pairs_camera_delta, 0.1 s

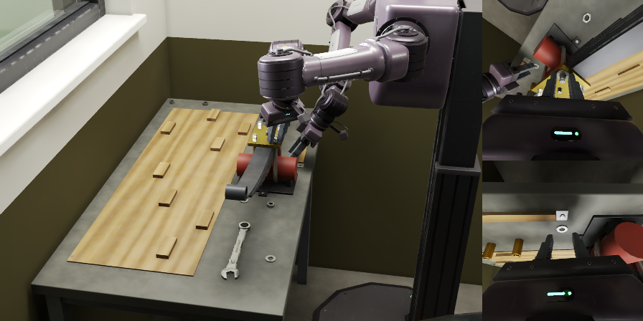R 159 -22 2027, -55 71 44, -8 48 -87, 38. L 96 -64 1831, -14 70 70, -88 23 -41, 23. Base. Camera 988, -1 -88 -48

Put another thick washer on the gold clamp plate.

R: position x=-11 y=+13 z=+9 | L: position x=+0 y=+0 z=+0 rotation rx=-0.1 ry=+0.0 rz=+0.0 grip=-23 | base forward=+0 left=+0 turn_left=+0.0
